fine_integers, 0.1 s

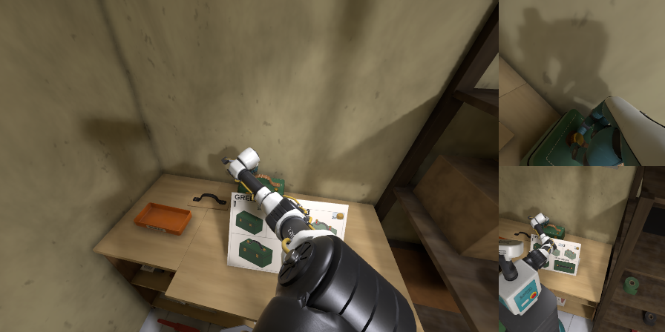R 474 -661 945, 0 0 -100, 55 -83 0, 5, tips 16 33 123, 15 62 125, 6 44 70, -10 40 61, -21 41 55. Base. Head -54 37. Camera 42 -78 1568, 46 -65 -60, -81 -58 0
47396,-66065,94465,-30085,-9033,68,495,1632,3274,12328,1540,6168,12482,633,4370,6975,-982,4049,6143,-2106,4053,5544,0,0,0,-9510,6406

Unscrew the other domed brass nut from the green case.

47405,-66065,94533,-27586,-14955,-65,0,1562,4296,11984,1696,4958,12065,633,4370,6675,-982,4049,5843,-2106,4053,5344,11,4,2,-9506,6407
